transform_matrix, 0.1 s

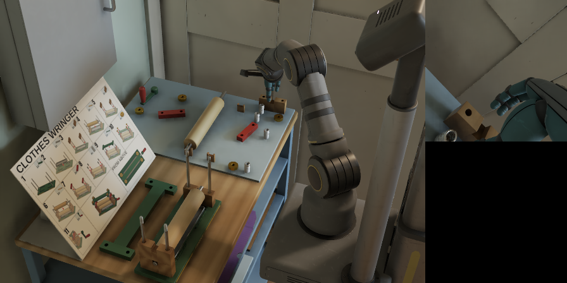R 352 -454 76, 0 0 -100, 3 -100 0, 46, tips 13 10 105, 18 68 105, 4 69 105. Base. Camera -86 1102 1249, 29 -70 -65, -93 -38 -1
matrix: 1.000 0.026 0.001 0.352 0.026 -1.000 0.000 -0.454 0.002 0.000 -1.000 0.076; gripper: 0.046; thumb: 0.013 0.010 0.105; index: 0.018 0.068 0.105; middle: 0.004 0.069 0.105
base: 0.000 0.000 0.000

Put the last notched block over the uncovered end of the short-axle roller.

matrix: 1.000 0.018 0.001 0.352 0.018 -1.000 -0.005 -0.455 0.001 0.005 -1.000 0.073; thumb: 0.013 0.009 0.105
